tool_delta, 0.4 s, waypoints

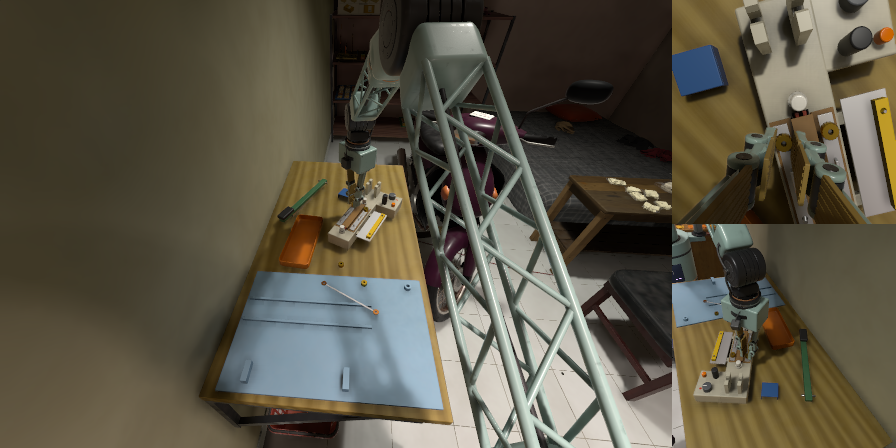R 75 666 871, 0 100 0, 61 0 -79, 19. Camera 760, 0 68 74, 100 0 0

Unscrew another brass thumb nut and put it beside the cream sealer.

R499501500500500423481
